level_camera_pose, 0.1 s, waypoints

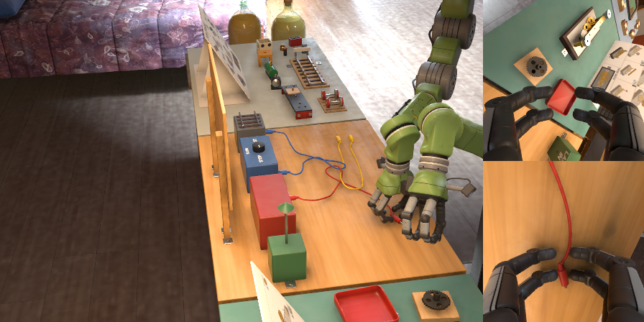R 347 972 1302, 0 100 0, 95 0 31, 17, tips 18 -17 131, 18 16 131, -18 16 131, -18 -16 131. L 330 816 1001, -23 79 -57, -51 -60 -62, 28, tips 18 22 130, 18 -22 130, -18 -22 130, -18 22 131. Base. Camera 970, -3 51 86, 100 5 0
R587743576500600500595500531017t500500500i500500500m500500500r500500500 L583704500477579443449440438028t500500500i500500500m500500500r500500500 B500500500

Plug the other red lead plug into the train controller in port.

R587743576500600500595500531010t500503500i500495500m500495500r500505500 L583704500476579443450440438028t500501501r500500499
